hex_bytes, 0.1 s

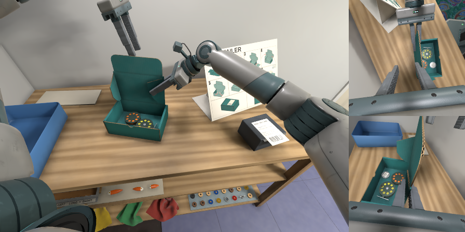R -80 382 533, -75 65 11, 15 0 99, 10. L -148 242 597, 26 97 -4, -15 0 -99, 50. Base. Head 24 44. Camera 530, 1 70 71, 100 -1 0

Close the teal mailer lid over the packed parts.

800800800800800800FFF7FD8B781A7EF7FF83592A800800800800800
